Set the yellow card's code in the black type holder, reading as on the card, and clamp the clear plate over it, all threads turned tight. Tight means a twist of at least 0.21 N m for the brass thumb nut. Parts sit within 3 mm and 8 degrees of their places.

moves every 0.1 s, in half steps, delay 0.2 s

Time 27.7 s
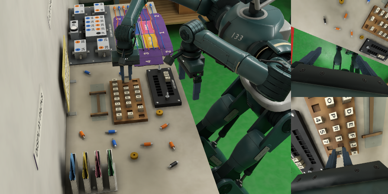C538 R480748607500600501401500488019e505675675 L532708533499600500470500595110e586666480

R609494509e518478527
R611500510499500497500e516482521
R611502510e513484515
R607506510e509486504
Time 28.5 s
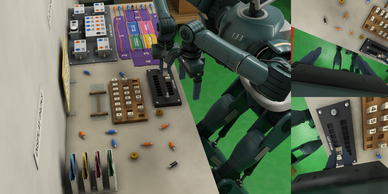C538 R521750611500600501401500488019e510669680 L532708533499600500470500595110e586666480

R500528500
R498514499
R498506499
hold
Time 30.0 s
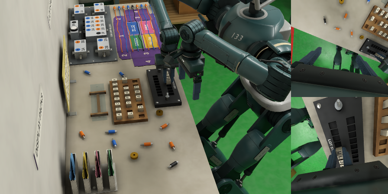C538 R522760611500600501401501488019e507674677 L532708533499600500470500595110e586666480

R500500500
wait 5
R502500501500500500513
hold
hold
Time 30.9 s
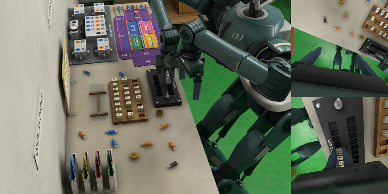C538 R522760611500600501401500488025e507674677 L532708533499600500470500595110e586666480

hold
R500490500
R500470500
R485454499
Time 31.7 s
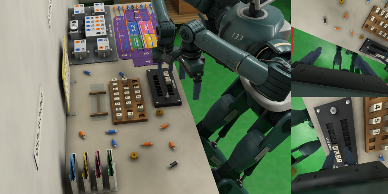C538 R514749610500600500401500488032e509671681 L532708533499600500470500595110e586666480

R397500492e490510484
R398500490e488512479
R400500491
R398500490501500503500
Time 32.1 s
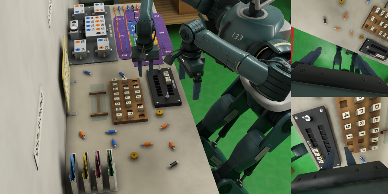C538 R492748608501600500401501488032e507673678 L532709533499600500470500595110e586666480

R398500490
R410514492
R432536494
R456548494
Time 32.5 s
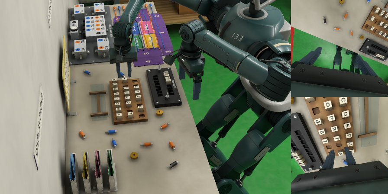C538 R469750605501600501401501488032e504678671 L532708533499600500470500595110e586666480

R481544498
R496534498
R500522500
R500510500
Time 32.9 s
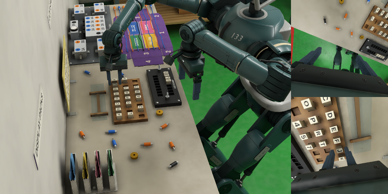C538 R465758605500600501401500488032e501683667 L532708533499600500470500595110e586666480

R502504501
hold
hold
hold
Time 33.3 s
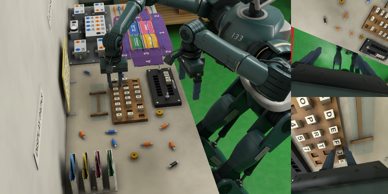C538 R465760605500600500401500488032e501684667 L532708533499600500470500595110e586666480

R500500500500500500468
hold
hold
hold
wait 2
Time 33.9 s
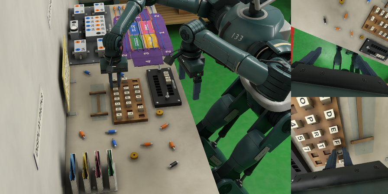C538 R465760605500600500401500488019e501684667 L532708533499600500470500595110e586666480

R500490500
R500470500e504480500
R509448500
R525430499
R552438499
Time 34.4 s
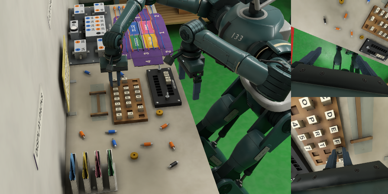C538 R466755605500600500401500488019e502680668 L532708533499600500470500595110e586666480

R584464501
R604486502
R609496500e516476526
R609500500e514476518
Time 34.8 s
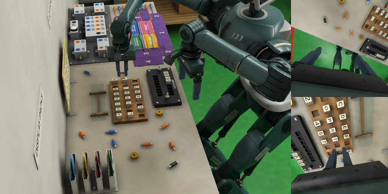C538 R482745605499600501401499488019e506674675 L532708533499600500470500595110e586666480

R611502501e512480512
R609502500499500497500e511482505
R610502498e508482497
R597514498e501488489
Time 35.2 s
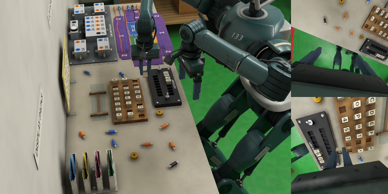C538 R503745606499600501401499488019e509669678 L532709533499600500470500595110e586666480

R572538499e492502480
R542550500e487514480
R518546500e487518485
R504534500e490512493
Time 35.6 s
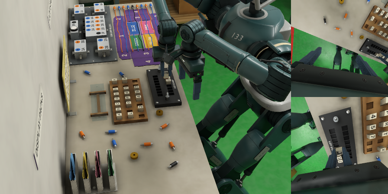C538 R522751606500600501401500488019e508669674 L532709533499600500470500595110e586666480

R500522500
R500510500
hold
hold
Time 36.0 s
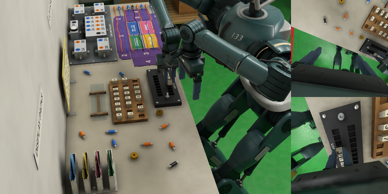C538 R523757606500600501401500488019e506671672 L532708533499600500470500595110e586666480

hold
R498502499
hold
R497506501
R499510502
R500512500
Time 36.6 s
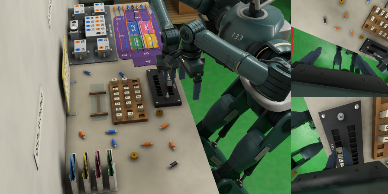C538 R523757606500600501401500488019e506671672 L532708533499600500470500595110e586666480

R500510500
R500508500
R500506500
hold
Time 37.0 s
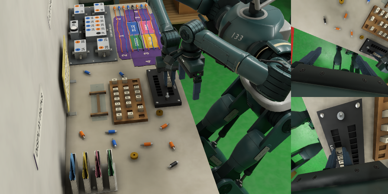C538 R523759606500600501401500488019e505673672 L532708533499600500470500595110e586666480

hold
R500502500500500500513
hold
hold
hold
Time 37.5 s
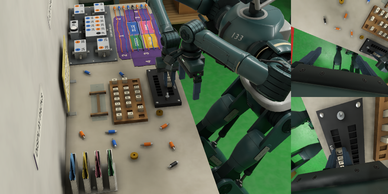C538 R523760606500600501401500488026e505673671 L532708533499600500470500595110e586666480

R500494500
R500478500
R495460497
R479448488
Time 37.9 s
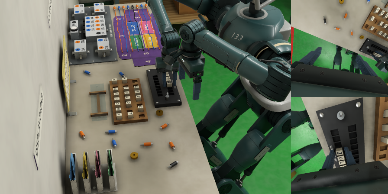C538 R523759606500600501401500488032e506672672 L532708533499600500470500595110e586666480

R460448478
R440468468
R428490461e492504471
R424502459e489506463
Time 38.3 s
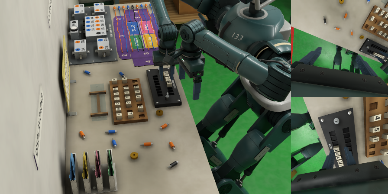C538 R516749602500600501401500488032e507669672 L532708533499600500470500595110e586666480

R424502459
R424500459
R423500458
R423500458
